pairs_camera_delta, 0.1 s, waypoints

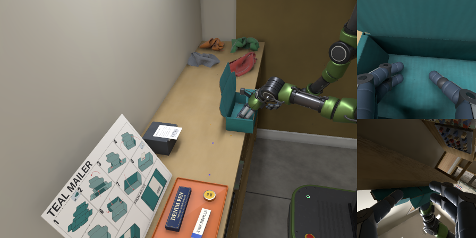R 447 -94 1532, -86 36 -37, 48 83 -30, 44, tips 0 -31 146, 12 30 147, -12 30 147. L 269 -5 1336, -52 64 57, 30 -48 82, 43, tips 0 30 145, 12 -30 146, -12 -30 147. Base. Camera 1674, -10 -81 -58

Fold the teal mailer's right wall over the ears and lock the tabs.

R: position x=-29 y=-29 z=-16 rotation rx=+3.6 ry=-1.3 rz=-1.7 grip=-1 thumb thumb_x=+0 thumb_y=+0 thumb_z=+0 index index_x=+0 index_y=+0 index_z=+0 middle middle_x=+0 middle_y=+0 middle_z=+0 | L: position x=+1 y=+7 z=+3 rotation rx=-0.9 ry=+0.3 rz=-0.4 grip=+9 thumb thumb_x=+0 thumb_y=+8 thumb_z=+1 index index_x=+0 index_y=+0 index_z=+0 middle middle_x=+0 middle_y=-3 middle_z=+0 | base forward=+0 left=+0 turn_left=+0.0
